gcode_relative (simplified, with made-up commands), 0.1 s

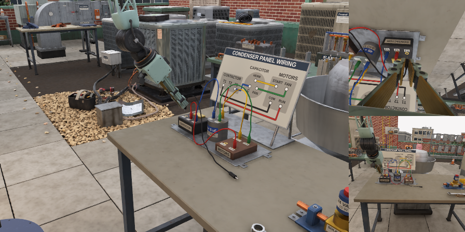R 813 -352 122, 61 -9 -79, 13 99 -1, 10. Base. Camera 105 -1343 535, 52 77 -36, 83 -56 -1

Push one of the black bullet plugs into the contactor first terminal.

G91 G1 X0.1 Y-0.9 Z-3.0 A0.1 B-1.9 C2.0 S0.0
